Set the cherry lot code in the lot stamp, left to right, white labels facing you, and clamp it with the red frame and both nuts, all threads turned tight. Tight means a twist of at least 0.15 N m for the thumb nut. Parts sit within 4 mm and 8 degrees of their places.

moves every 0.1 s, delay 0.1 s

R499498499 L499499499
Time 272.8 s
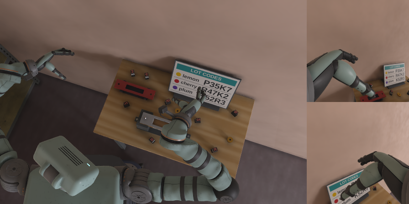C574 R529747326484565575594486532080t513490603i518589604m503590605e562762245 L417754358581557486473514405081t513510603i518411604m503411605e323780317

R499496498 L499496498e499496499
R499490497e500493500 L499490497e496485495
R499483496501500500500e500486499 L499483497501500500500e495476492
R499478496e500480498 L499476497e497471491
R499473497e499475499 L499473497e499469492
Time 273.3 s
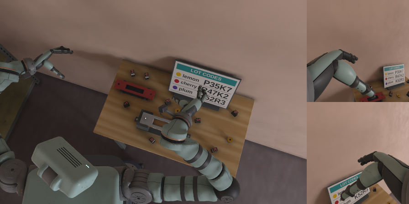C574 R529742326484564575594486532080t513490603i518589604m503590605e562759245 L417749358581557486473515405081t513510603i518411604m503411605e322774315

R499476498e499476499 L499477498e500473493
R499480500e500478498 L499480500e500477494
R499480500e500477497 L499480500e500477494
R499478499e499476497 L499479500e500476494
R499479499e499478497 L499480499e501478495
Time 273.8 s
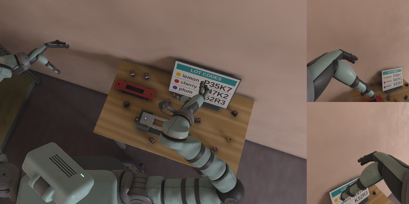C574 R529729326484564575594486532080t513490603i518589604m503590605e561746244 L417736358581557486473515405081t513510603i518411604m503411605e322759311

R499482499e500480498 L499482498e501481496
R499480499e500478498 L500480499e501479496
R499478499e500476497 L500479500e501476496
R499478500e499476498 L499479500e501476496
R499480500e499478499 L499480500e501478496
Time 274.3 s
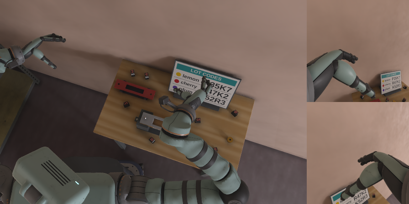C574 R529718326484564575594486532080t513490603i518589604m503590605e561734242 L417725358581557486473515405081t513510603i518411604m503411605e322746308

R499482500e500480499 L499481500e500479497
R499484500e500481498 L499485500e499481496
R499490499e501487499 L499492500e499487497
R499496499499500500500e501495501 L499497499499500500500
hold
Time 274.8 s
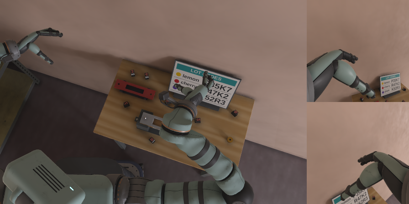C574 R529711326484564575594486532080t513490603i518589604m503590605e561724242 L417718358581557486473515405081t513510603i518411604m503411605e322735306

R500499499500500500500 L499499499500500500500
hold
hold
B500498498
B499489491
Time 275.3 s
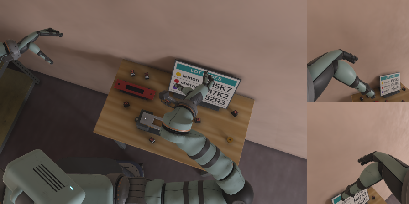C574 R530712327484565575594486532080t513490603i518589604m503590605e561724242 L417719359581557486473514405081t513510603i518411604m503411605e322735306

B498476480
B497463469
B496452460
B495444454
B494441451
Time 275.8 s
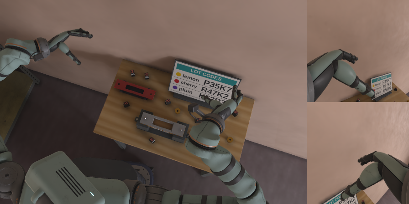C574 R562712311494565576597486520080t513490603i518589604m503590605e582725222 L454719356579557475461514409081t513510603i518411604m503411605e354735317

B494441451
B494445454
B495452459
B497462467
B498474478
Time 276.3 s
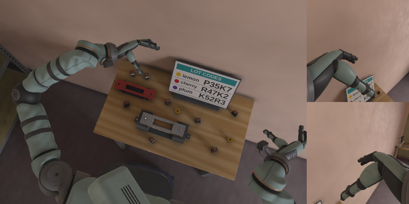C574 R600712282506564576599487504080t513490603i518589604m503590605e605723193 L502718345573557463447514416081t513510603i518411604m503411605e394735323

B499488490
hold
hold
hold
hold
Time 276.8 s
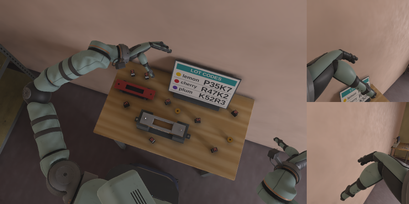C574 R601711281508565576599486502080t513490603i518589604m503590605e608723190 L504719345573556462446514417081t513510603i518411604m503411605e399735324

hold
hold
hold
hold
hold
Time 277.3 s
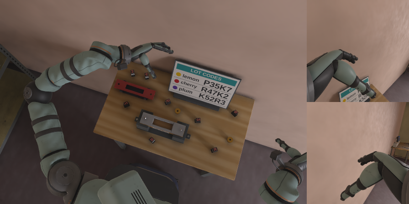C574 R604712279507565576599487502080t513490603i518589604m503590605e608724189 L506719344573557462446514417081t513510603i518411604m503411605e399735324

hold
Lm500503500
Li498500500m500520498
Li496500500m500543483
Li495500500m501548463
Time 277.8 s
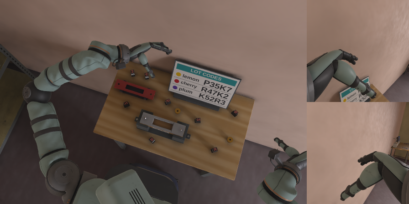C574 R603711280508565576599486502080t513490603i518589604m503590605e608724190 L506719344573557462446514417081t513510603i517411604m503422605e399735324

Lm502532462
Lm502513475
hold
Lm500501495
hold
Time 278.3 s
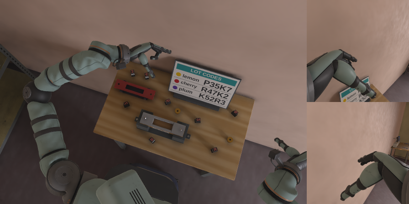C574 R603711280508565576599486502080t513490603i518589604m503590605e608724190 L506719344573557462446514417060t513510603i513413604m505464566e399735324

Rm500497500
Ri498500500m500480498
Ri496500500m500457483
Ri495500500m502452463
Rm502468462
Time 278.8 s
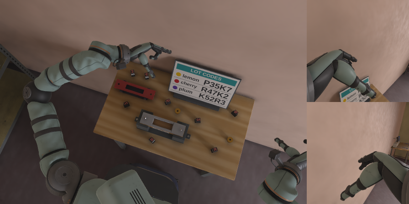C574 R603711280508565576599486502071t513490603i515589604m503559598e608724190 L506719344573557462446514417060t513510603i513413604m505464562e399735324

Rm502487475
hold
Rm500499495
hold
R500499499
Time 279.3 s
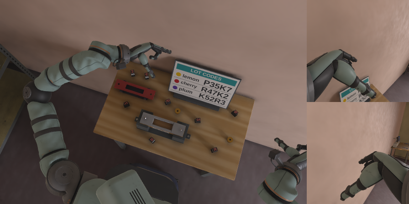C574 R603711280508565576599486502060t513490603i513587604m505537563e608724190 L506719344573557462446514417060t513510603i513413604m505464562e399735324

R502502499499499498500
R505505499497498496500
R509509499495496494500e504516501
R511515501493495492500e507524504
R511520505491493490500e508528505
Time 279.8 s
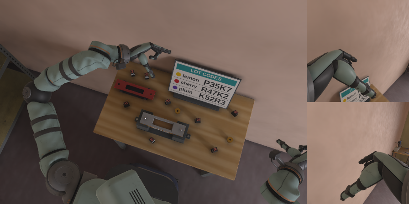C574 R607715280509568572598480507060t513490603i513587604m505536562e609728189 L506719344573557462446514417060t513510603i513413604m505464562e399735324

R509525509489490488500e507531509
R505530515488487486500e507536516
R498537523486484485500e507543524
R490546531484481486500e504544532
R480558537482479488500e500546536
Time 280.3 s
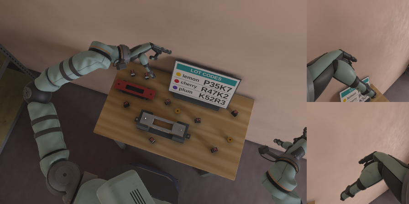C574 R610734289512581557585461536060t513490603i513587604m505536562e612746197 L506719344573557462446514417060t513510603i513413604m505464562e399735324

R468571539480477490500e494551540
R453580539478474492500e488553543
R437583536478471492500e481552544
R421579531480468491500e474549545
R408570523483464490500e468543545
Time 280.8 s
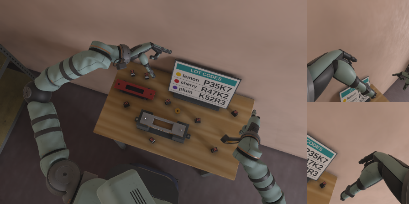C574 R585776309509596527547472584060t513490603i513587604m505536562e607773220 L506719345573557462446514417060t513510603i513413604m505464562e399735324

R399559514486462489500e464538543
R397547504490462488500e462531541
R398536495493461487500e461524538
R406526487497463487500e462519533
R416519481499466488500e464514527
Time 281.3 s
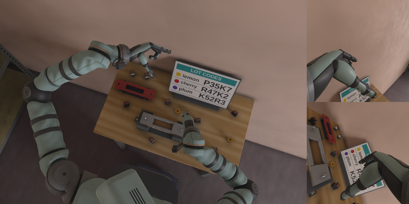C574 R526805312522596519468489594060t513490603i513587604m505536562e583794247 L505719345573557462446514417060t513510603i513413604m505464562e399735324

R428513478501470490500e468510522
R441508477502474491500e473506518
R455505479503479493500e479504514
R468503483502485495500e485503509
R482502489501491497500e491501505
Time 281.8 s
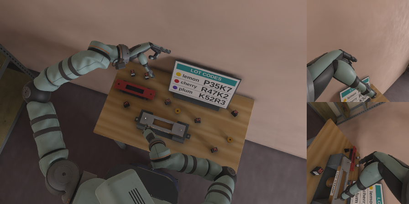C574 R497809302527590534430494571060t513490603i513587604m505536562e570798256 L505719345573557462446514417060t513510603i513413604m505464562e399735324

R493500495500496499500e498500501
hold
hold
hold
hold
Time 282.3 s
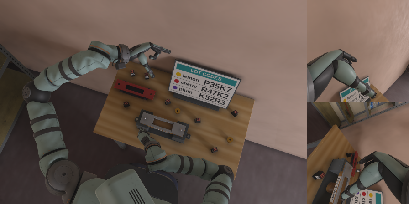C574 R494810301526590536426495567060t513490603i513587604m505536562e567798257 L505719345573557462446514417060t513510603i513413604m505464562e399735324

hold
R501498497
hold
hold
R500503499t500501500i500499500 L499508502500499501500t500499500i500501500
R500508499t500506501i500493501 L496520507501497501500t500494501i500507501
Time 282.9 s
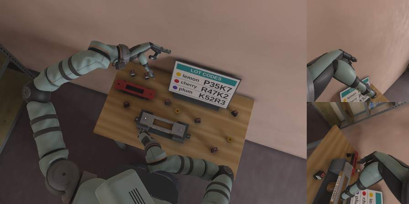C574 R494810300526590535426495567060t513490603i513587604m505536562e567798256 L505719345573557462446514417060t513510603i513413604m505464562e399735324

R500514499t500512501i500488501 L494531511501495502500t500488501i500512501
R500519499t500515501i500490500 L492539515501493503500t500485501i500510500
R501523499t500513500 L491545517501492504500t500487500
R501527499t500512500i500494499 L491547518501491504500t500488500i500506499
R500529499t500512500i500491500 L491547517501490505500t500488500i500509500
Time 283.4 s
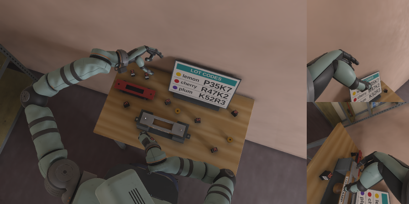C574 R494820300527590535426495567037t513506605i513573606m505536562e569799253 L501740353574561472455513412037t513494605i513427606m505464562e394743321

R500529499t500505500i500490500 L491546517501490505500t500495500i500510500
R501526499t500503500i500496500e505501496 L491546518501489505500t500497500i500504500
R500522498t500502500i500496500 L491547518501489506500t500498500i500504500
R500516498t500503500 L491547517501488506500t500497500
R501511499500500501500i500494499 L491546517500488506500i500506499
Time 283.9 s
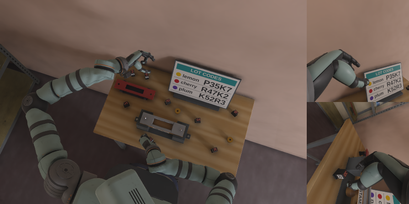C574 R494836300527590535426495567023t513514605i513563606m505536562e571801249 L495770366572569489475511404023t513486605i513437606m505464562e391756318

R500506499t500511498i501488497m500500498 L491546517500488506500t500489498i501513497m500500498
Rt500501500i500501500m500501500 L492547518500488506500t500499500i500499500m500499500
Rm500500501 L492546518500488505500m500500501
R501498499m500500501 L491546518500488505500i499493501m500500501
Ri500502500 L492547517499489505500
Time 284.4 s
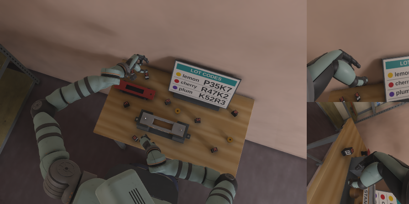C574 R494838300526590535426495567019t513518604i513562605m505537562e571801249 L490794376566575502494508401019t513482604i513439605m505463562e394767316

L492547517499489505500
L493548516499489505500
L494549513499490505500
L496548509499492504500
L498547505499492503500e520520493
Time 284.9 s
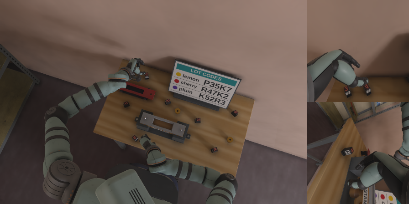C574 R494838300526590535426495567020t513516605i513562605m505537562e571801249 L485825385557581512513505401021t513484605i513437605m505464562e404783312

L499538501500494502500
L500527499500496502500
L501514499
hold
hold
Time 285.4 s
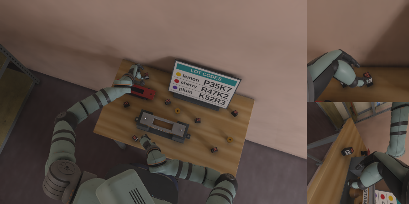C574 R494838300526590535426495567020t513516605i513562605m505537562e571801249 L485838386554583515519505402021t513484605i513437605m505464562e409789310

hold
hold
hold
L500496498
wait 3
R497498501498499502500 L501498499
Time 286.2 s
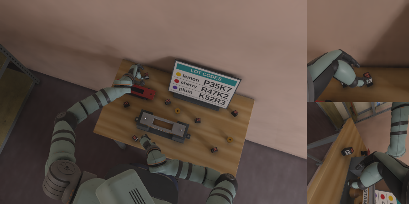C574 R494838300526590535426495567020t513516605i513562605m505537562e571801249 L485838386554583515519505402021t513484605i513437605m505464562e409789310

R493498503495499505500
R491497504491499508500
R490497504489499511500
R489497505488499512500
R490497505487499512500
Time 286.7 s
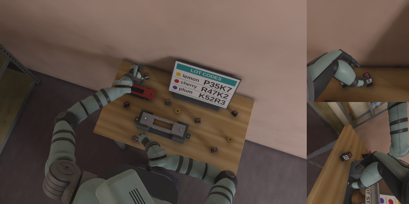C574 R490838302515596524426495567020t513516605i513562605m505537562e571799252 L485838386554583515519505402021t513484605i513437605m505464562e409789310

R491497505486498513500
R491497505487498513500
R491498505487499512500
R491498505487499512500
R490498506487499512500
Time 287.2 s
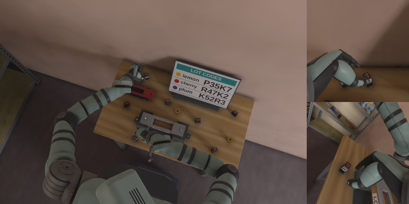C574 R484837304492600499425495566020t513516605i513562605m505537562e572794258 L485838386554583515519505402021t513484605i513437605m505464562e409789310

R489499505487499511500
R490501504490499509500
R493502503494499507500
R496501501
hold
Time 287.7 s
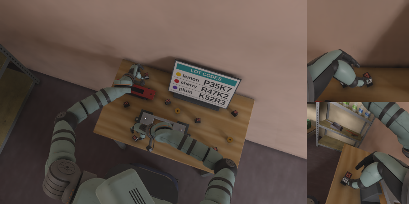C574 R478838307474594478425495566020t513516605i513562605m505537562e569792263 L485838386554583515519505402021t513484605i513437605m505464562e409789310

R500499499500500500500
hold
hold
R499503497
R497508496
R497510496
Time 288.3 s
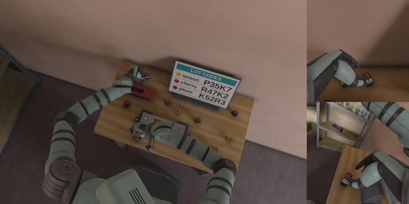C574 R477839307474594477425495566020t513516605i513562605m505537562e568792263 L485838386554583515519505402021t513484605i513437605m505464562e409789310

R498511496t500502500i500498500
R498511497t500505499i500496499
R498509497t500503500i500498500
R499505498t500505500i500496500
R500502499
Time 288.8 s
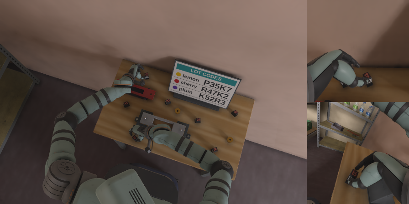C574 R476845305473594477425494566016t513520604i513560605m505536562e566795261 L485838386554583515519505402021t513484605i513437605m505464562e409789310

Rt500504500i500496500
Rt500504500i500496500
Rt500504500i500496500
Rt500504500i500496500
Rt500503499i500497499
Rt500509497i501491497m500500498
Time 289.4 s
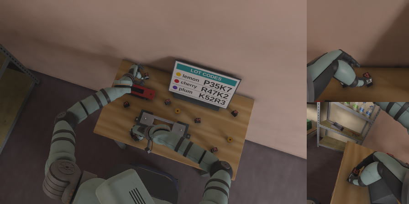C574 R476846305474594478425495566009t513524605i513556606m505536562e566796261 L485838386554583515519505402021t513484605i513437605m505464562e409789310

Rt501514495i502485495m500500497
Rt501515495
Rt501515495i502485495m500500497
R500490498500501500500m500500497
R501481498500503500500
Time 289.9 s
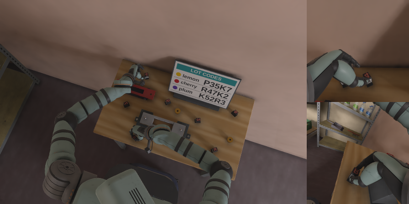C574 R476846306474594478425495566007t513526604i513554605m505537559e566796261 L485838386554583515519505402021t513484605i513437605m505464562e409789310

R501475498500509500500m500500497
R501471499500514500500
R502471499500517500500
R503472499500519500500m500500498
R505475501500519500500
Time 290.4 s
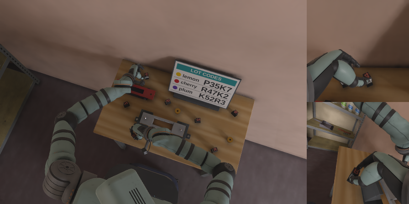C574 R476832306469594484442495581007t513526604i513554605m505537555e568797257 L485838386554583515519505402021t513484605i513437605m505464562e409789310

R508477503500519500500
R511480505500519500500m500501499
R513484506500519500500
R515488507500519500500
R517491508500518500500
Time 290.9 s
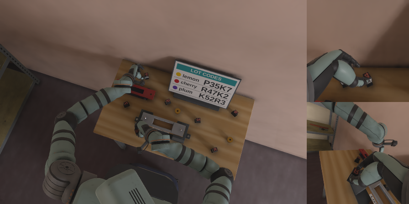C574 R482821309465594496475495597007t513526604i513554605m505538553e566801253 L485838386554583515519505402021t513484605i513437605m505464562e409789310

R518494509500518500500
R519496509500519500500
R520498510500519500500
R521499511500519500500e496505495
R523501511500518499500
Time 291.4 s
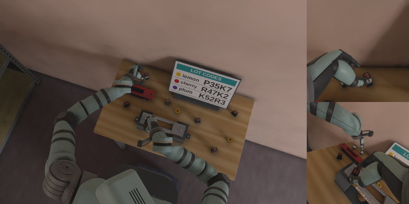C574 R491819315465594507507495600007t513526604i513554605m505538553e564804249 L485838386554583515519505402021t513484605i513437605m505464562e409789310

R523502512501516499500
R517506509501512500500
R511508505500507500500
R506505502500503499500
hold
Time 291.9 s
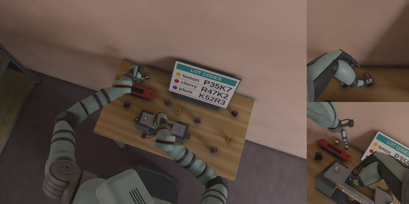C574 R501822321468594516532495595007t513526604i513554605m505538553e563806247 L485838386554583515519505402021t513484605i513437605m505464562e409789310

hold
hold
hold
R497500499 L503503500
R495502499500500501500 L506507500
R497503499 L507509500
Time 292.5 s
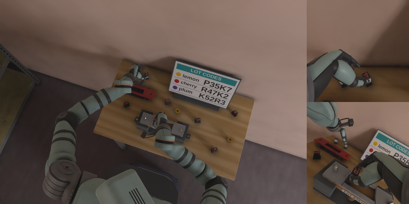C574 R501823321469594516533495594007t513526604i513554605m505538553e562807247 L486840386554583515519505402021t513484605i513437605m505464562e411789310

R499504499 L506511500t500498500i500503500
R500504499 L504511500t500495499i500504499
R501504498t501511497i502489497 L503509499t500497500i500502500
R500503498t500504499i500496499 L502506499t500495500i500504500
R500502499t500499500i500501500 L501502499
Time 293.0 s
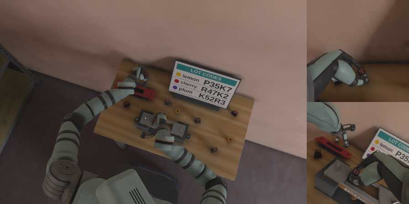C574 R501826321468594516533495594008t513526604i513554605m505538553e562807246 L488845386554583515519505402016t513480604i513440605m505464562e415791309

Rt500499500i500501500 Lt500496500i500504500
Rt500498500i500502500 Lt500496500i500505500
Rt500498500i500502500 Lt500496500
Rt500496500i500503500 Lt500496500i500505500
Lt500497499i501503499
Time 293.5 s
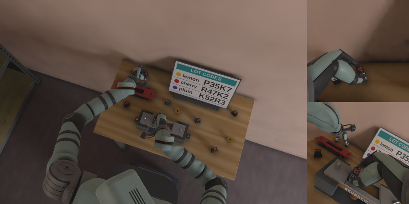C574 R500827321468594516533495594012t513522604i513558605m505538553e562807246 L489846387554583515519505402009t513476605i513445606m505464562e416791309

Rt500497500m500499504 Lt500492497i501509497m500500498
Rt500498500i500501500m500499506 Lt501486495i502514495m500500497
Rm500499506 Lt501485495i502515495
Rm500500505 L500497498t501485495m500500497
R500495499t500499500m500500504 L501490497m500500497
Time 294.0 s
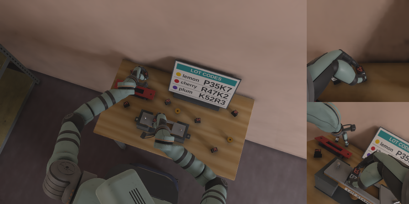C574 R501827321468594516533495594016t512519604i513560605m505536560e562807246 L489846386554583515519505402007t513475604i513446605m505464559e416791309

R500491499t500497500i500503500m500500502 L502481493500501500500
R500484499500499499500m500500502 L505474480500504500500m500500497e483495501
R501478498500497499500e502494509 L507471466500506500500e478496498
R507476495499492497500 L510471457500508500500
R514477493499487495500 L511472454500509500500m500500498
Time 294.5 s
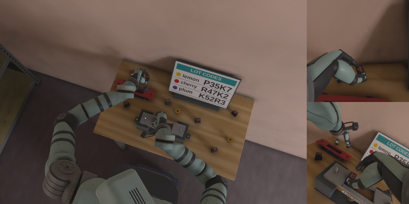C574 R501819321469594514529495596020t512517604i513562605m505536562e562806248 L491834376555583512513506401007t513474604i513446605m505464555e409790308

R520485490499484494500 L512474452499511500500
R524493488499483493500 L513474451499512500500e486496498
R525499488499483493500 L513474452500512500500m500499499e489495500
R523501489500483494500 L512474452499512500500e492495500
R521502489500483494500 L511473452499512500500e495496501
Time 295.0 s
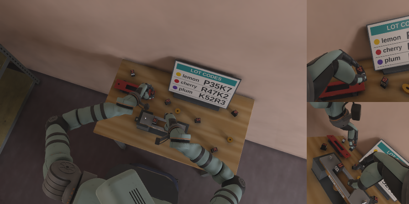C574 R513815315478598505498495600020t512517604i513563605m505536563e577798247 L498820350556583501493506400007t513474604i513446605m505463553e400789306

R520503489501483493500 L512474451500511499500e498497502
R520504489501483494500 L512478451500511499500
R519503490501483494500 L512484452499510500500
R519503490502483494500 L509505462499509500500
R519503490503483494500 L506526474499507500500
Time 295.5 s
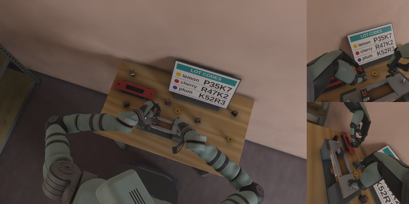C574 R526817309490600502462494592020t512517604i513563605m505536563e594788239 L504812323555583489473505404008t513474604i513446605m505463553e400791305

R518503490503483494500 L503530486500504500500
R517503490503483494500 L500524495
R517503490503483494500 L499512499
R517503490504483495500
R518504490504483495500
